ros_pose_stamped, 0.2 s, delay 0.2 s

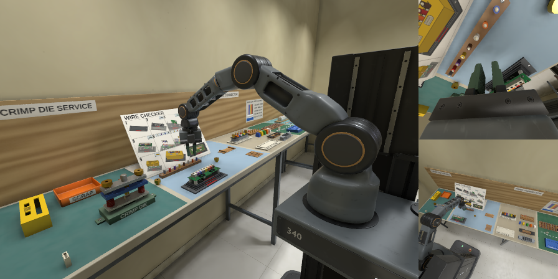R 101 -570 87, 0 0 -100, -85 52 0, 17. Base. Camera 572 111 366, -63 -74 -26, -76 65 -3
pose: {position: {x: 0.1014, y: -0.5705, z: 0.0873}, orientation: {x: 0.490, y: -0.872, z: -0.001, w: 0.001}}
gripper: {position: 0.0168}
base: {forward: 0.0000, left: 0.0000, turn_left: 0.000}

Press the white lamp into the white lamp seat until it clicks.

pose: {position: {x: 0.0928, y: -0.6081, z: 0.0878}, orientation: {x: 0.606, y: -0.795, z: -0.001, w: 0.003}}
base: {forward: 0.0001, left: 0.0000, turn_left: 0.000}
